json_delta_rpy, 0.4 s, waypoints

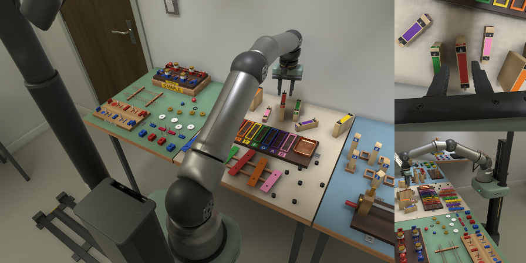R 736 11 143, 0 1 -100, -26 97 1, 34. Base. Camera -235 -284 810, 59 48 -65, 55 -83 -12

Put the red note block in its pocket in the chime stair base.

{"arm": {"position": {"x": 0.3, "y": 2.9, "z": -42.0}, "rotation": {"roll": -0.3, "pitch": -0.5, "yaw": 1.0}}, "base": {"forward": 0.0, "left": 0.1, "turn_left": 0.0}}
